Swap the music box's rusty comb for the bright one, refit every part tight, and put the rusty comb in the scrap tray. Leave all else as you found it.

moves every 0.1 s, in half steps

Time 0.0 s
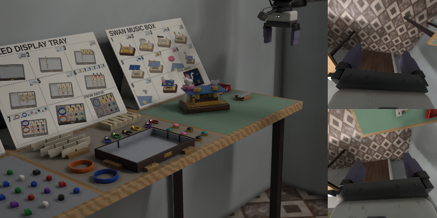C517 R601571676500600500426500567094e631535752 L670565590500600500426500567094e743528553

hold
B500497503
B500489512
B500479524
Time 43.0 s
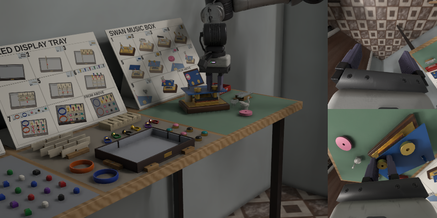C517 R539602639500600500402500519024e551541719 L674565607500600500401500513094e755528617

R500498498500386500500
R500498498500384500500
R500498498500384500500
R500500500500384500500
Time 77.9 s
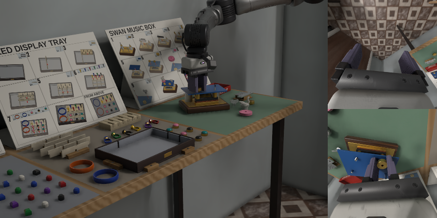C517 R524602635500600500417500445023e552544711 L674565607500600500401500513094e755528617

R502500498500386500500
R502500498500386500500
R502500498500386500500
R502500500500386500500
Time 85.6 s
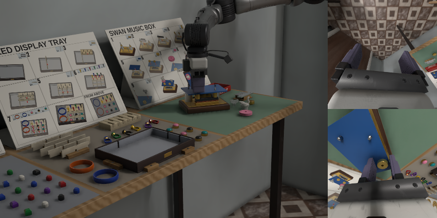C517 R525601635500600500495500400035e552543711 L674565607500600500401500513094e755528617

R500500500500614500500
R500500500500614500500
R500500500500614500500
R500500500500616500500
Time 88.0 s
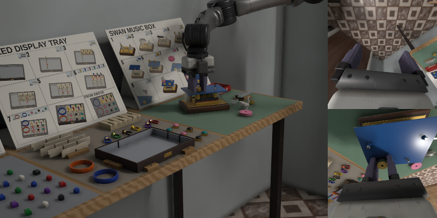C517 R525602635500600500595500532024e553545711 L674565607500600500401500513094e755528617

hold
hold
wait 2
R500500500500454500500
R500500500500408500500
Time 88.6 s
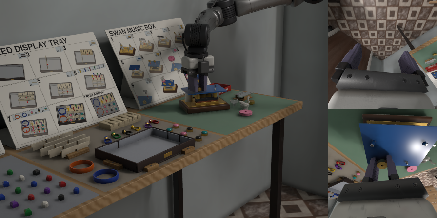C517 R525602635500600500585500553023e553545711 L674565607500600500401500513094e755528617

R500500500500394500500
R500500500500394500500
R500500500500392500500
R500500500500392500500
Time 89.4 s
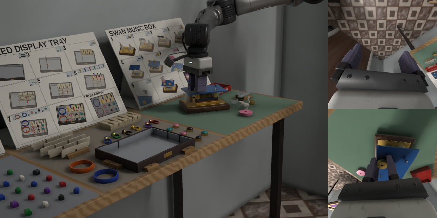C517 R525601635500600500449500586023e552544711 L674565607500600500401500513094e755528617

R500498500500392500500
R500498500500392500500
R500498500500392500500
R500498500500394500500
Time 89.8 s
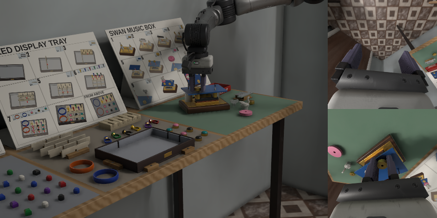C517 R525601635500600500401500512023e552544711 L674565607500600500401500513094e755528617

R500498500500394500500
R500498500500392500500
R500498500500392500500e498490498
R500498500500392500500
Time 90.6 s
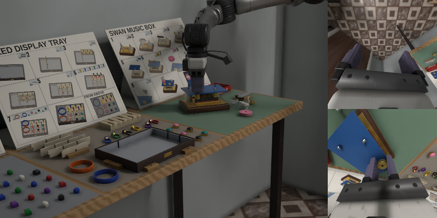C517 R525601635500600500485500401023e552543711 L674565607500600500401500513094e755528617

R500498500500394500500
R498498500500400500500
R500498500500436500500
R500498500
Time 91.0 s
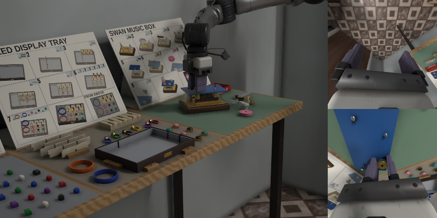C517 R525601635500600500551500414023e552543711 L674565607500600500401500513094e755528617

hold
hold
hold
R500482500
R500466502500506500500
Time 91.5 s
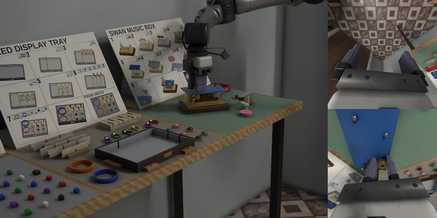C517 R525599635500600500551500414023e552543711 L674565607500600500401500513094e755528617

R499464515500530500500
R500472531500556500500
R503484544500578500500
R504496548500592500500
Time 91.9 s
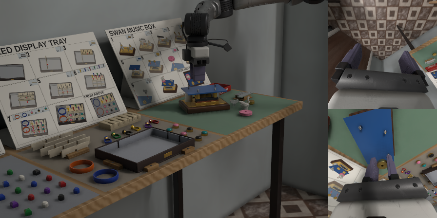C517 R525593641500600500515500401023e550538718 L674565607500600500401500513094e755528617

R505506550500596500500
R503512551500596498500
R503516551500598498500
R503518551500598500500
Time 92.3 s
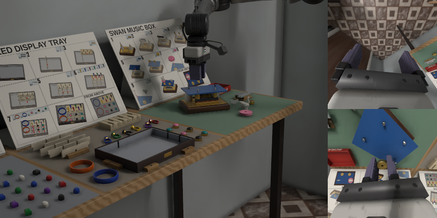C517 R526596652500600500444500417023e549531728 L674565607500600500401500513094e755528617

R505520550500598500500
R505522550500598498500
R503524551500598498500
R503528551502596500500
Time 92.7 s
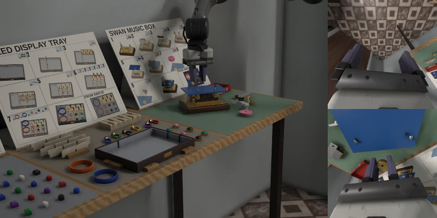C517 R526600662500600499405500468023e550523735 L674565607500600500401500513094e755528617

R503532551502596500500
R502536549500596500500e503486522
R502540547500590500500e504488518
R505540540500580500500e501490506
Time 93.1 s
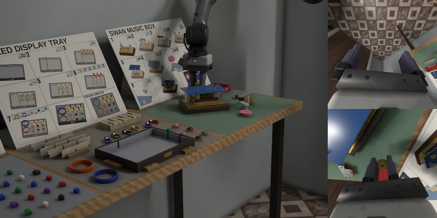C517 R527609674500600500412500547023e550519740 L674565607500600500401500513094e755528617

R502538528500556500500e500498502
R501530514500530500500
R501518506500512500500
hold
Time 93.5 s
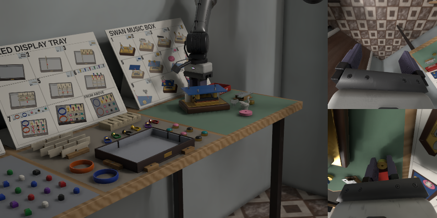C517 R528615678500600500428500570023e550520739 L674565607500600500401500513094e755528617

R498500500
hold
R500502500
R500512500
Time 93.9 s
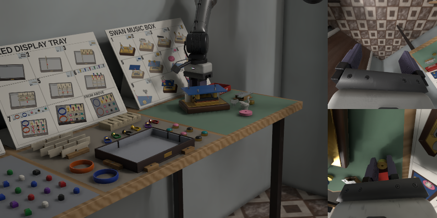C517 R527615678500600500428500570023e550520739 L674565607500600500401500513094e755528617

R500522500
R500520500
R500512500500500500512
R500504500
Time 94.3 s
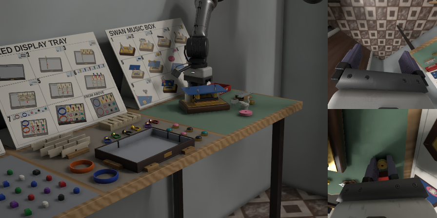C517 R527619678500600500428500569023e550522738 L674565607500600500401500513094e755528617

R500502500
hold
hold
hold
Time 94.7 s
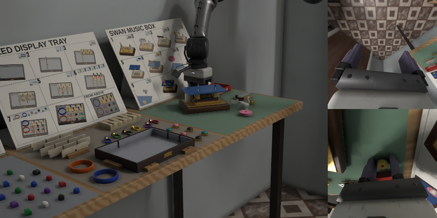C517 R528619678500600500428500570035e550522738 L674565607500600500401500513094e755528617

R500482500
R500464500
R498444500
R500430498
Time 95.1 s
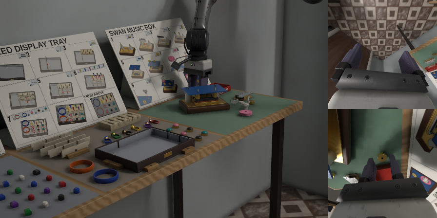C517 R527610678500600500428500570035e551518740 L674565607500600500401500513094e755528617

R501430494500502500500
R501440487500506500540
R504454460500518500540
R506466433500532500540
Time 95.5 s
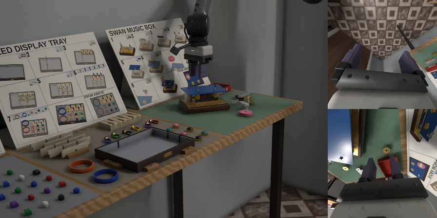C517 R528598672500600500436500576035e551514742 L674565607500600500401500513094e755528617

R508478412500540498540
R506484405500544500540
R506490407500544500540
R508494414500540500540
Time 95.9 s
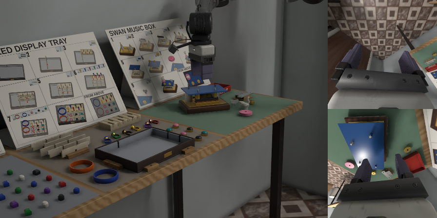C517 R529595654500600500460500592060e549528731 L674565607500600500401500513094e755528617

R506500435500530500534
R503504458500520500500
R500504482500510502500
hold
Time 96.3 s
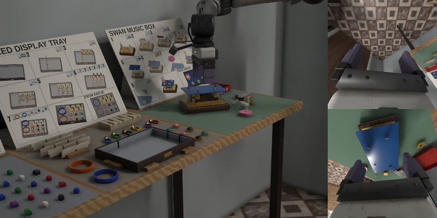C517 R530595644500600500476500597094e550536722 L674565607500600500401500513094e755528617

hold
R500528502
R502550502
R502544500
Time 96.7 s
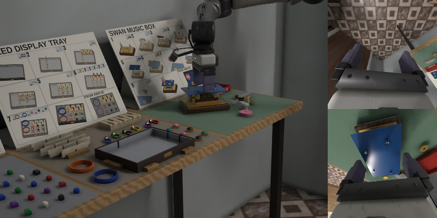C517 R530602644500600500476500597094e550538722 L674565607500600500401500513094e755528617

R500524500
hold
R500502500
R500500500500498500460
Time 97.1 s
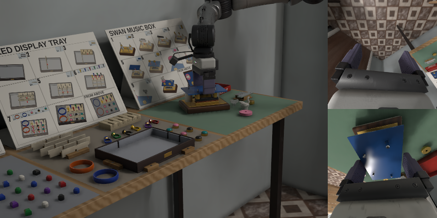C517 R530604644500600500476500597094e550539721 L674565607500600500401500513094e755528617

R500500500500500500460
R500500500500500500460
hold
R500500500500500500460
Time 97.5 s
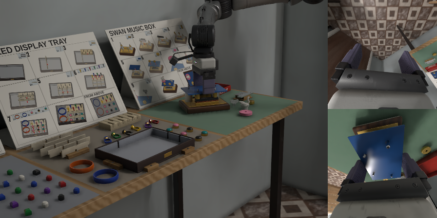C517 R530604644500600500475500597089e550539721 L674565607500600500401500513094e755528617

R500500500500500500490
R500500500500500500490
R500500500500500500490
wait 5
R500486500
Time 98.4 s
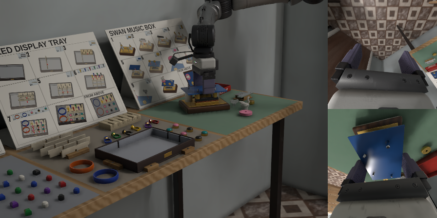C517 R530603644500600500476500597089e550539721 L674565607500600500401500513094e755528617

R500472500
R500462500
R500458498
R503466487e498488492
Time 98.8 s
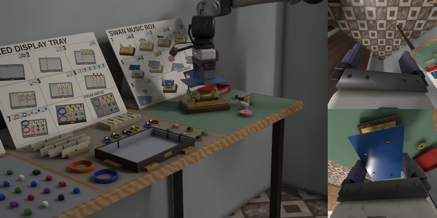C517 R530596644500600500475500597089e550537722 L674565607500600500401500513094e755528617

R508476472e501500477
R515482448e507524458
R522492430
R525508419
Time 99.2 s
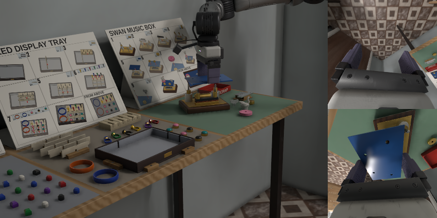C517 R534593632500600500476500597089e551541713 L674565607500600500401500513094e755528617

R525524415
R521548426
R518570443
R513578465498502500500
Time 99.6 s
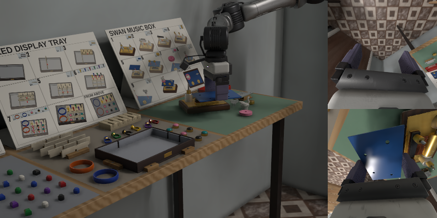C517 R538602618500600500476500597089e557550697 L674565607500600500401500513094e755528617

R506574480
R500556492
R500538498
R498518500
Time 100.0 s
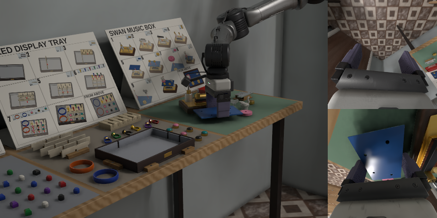C517 R539615615500600500476500597089e561556693 L674565607500600500401500513094e755528617

hold
hold
R500512500
R500524500
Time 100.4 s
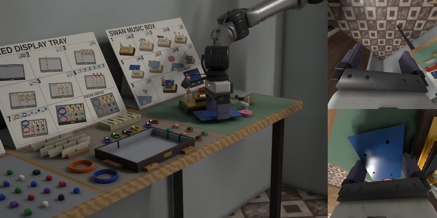C517 R539617615500600500476500597089e561556693 L674565607500600500401500513094e755528617

R502524500
R500514500500500500510
hold
hold
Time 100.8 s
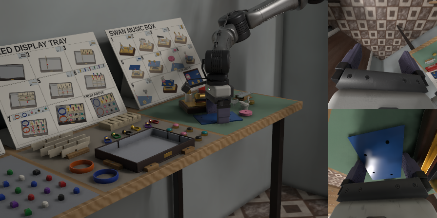C517 R539620615500600500476500597094e562558692 L674565607500600500401500513094e755528617

hold
hold
hold
R500488502
R500472502
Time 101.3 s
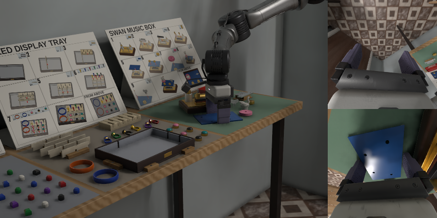C517 R539619615500600500476500597094e562558692 L674565607500600500401500513094e755528617

R498450500
R496432501500500500460
R490420512500500500460
R480420529500500500460e476458530
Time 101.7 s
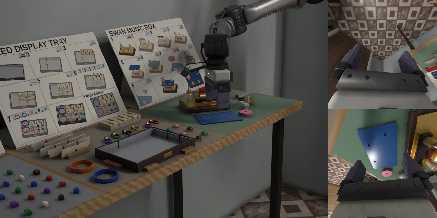C517 R538605616500600500476500597089e558552695 L674565607500600500401500513094e755528617

R465436548500500500460e473458547
R456454563500500500460
R453476567500500500460
R458496562502500500464
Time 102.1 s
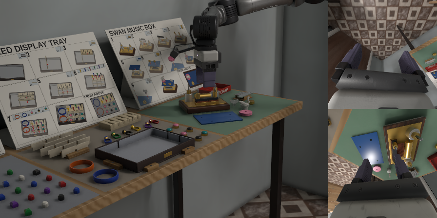C517 R529594629499600499476500597053e553544707 L674565607500600500401500513094e755528617

R470510543
R483514524500500498500
R494510510
hold
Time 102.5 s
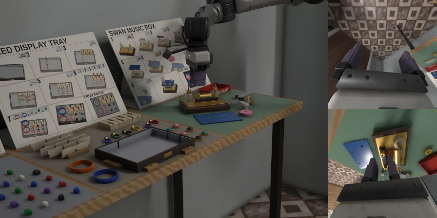C517 R525596635500600500476500597026e552543712 L674565607500600500401500513094e755528617

hold
hold
R500512500
R498524500
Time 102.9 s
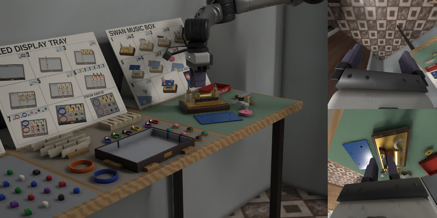C517 R525598635500600500476500597026e552543712 L674565607500600500401500513094e755528617

R500530500
R500530498
R500532498
R500530500
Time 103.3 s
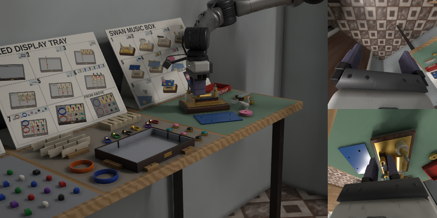C517 R525605635500600500476500597026e553545711 L674565607500600500401500513094e755528617

R500524502
R500516500
hold
hold
R500500500500500500474
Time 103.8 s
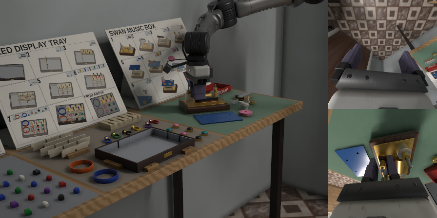C517 R525608635500600500476500597026e553547710 L674565607500600500401500513094e755528617

hold
hold
hold
hold
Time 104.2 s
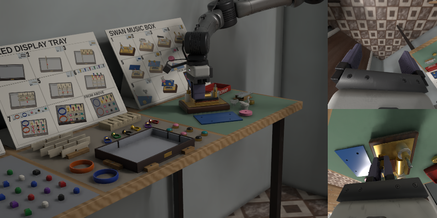C517 R525608635500600500476500597012e553547710 L674565607500600500401500513094e755528617

hold
hold
hold
R500486500
R500470500
